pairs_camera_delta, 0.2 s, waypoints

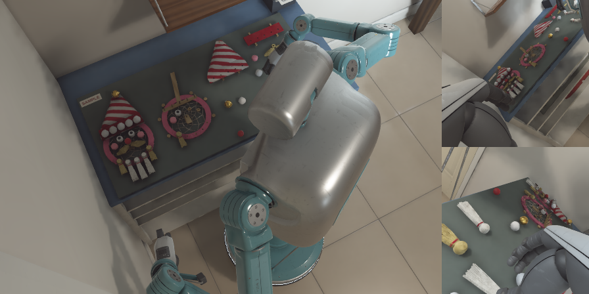R 215 -297 1735, 2 40 92, -87 45 -18, 33, tips 15 23 125, 23 71 125, 6 71 125. L -140 304 1257, 2 39 92, 29 88 -38, 96, tips 15 12 123, 21 -106 124, 4 -106 125. Base. Camera 1553, -2 -39 -92

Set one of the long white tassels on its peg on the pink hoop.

R: position x=+4 y=+5 z=+15 rotation rx=+0.2 ry=+0.3 rz=-0.6 grip=-1 thumb thumb_x=+0 thumb_y=+1 thumb_z=+0 index index_x=+0 index_y=+0 index_z=+0 middle middle_x=+0 middle_y=-1 middle_z=+0 | L: position x=+0 y=+0 z=+0
